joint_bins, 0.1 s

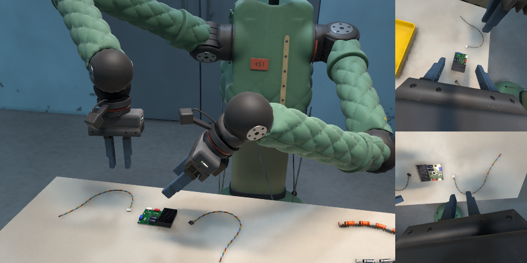R joints -47 134 38 99 115 -69 -148, 805 -379 909, 3 0 -100, 6 -100 1, 24. L joints 69 4 -50 75 -98 83 -36, 869 -244 910, -7 -68 -73, -100 9 1, 72. Torso joints 486. Camera 1494 -124 1314, -90 -10 -42, -11 99 -1

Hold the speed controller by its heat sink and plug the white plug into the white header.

124 129 128 127 126 132 129 55 126 128 126 127 126 125 127 167 128
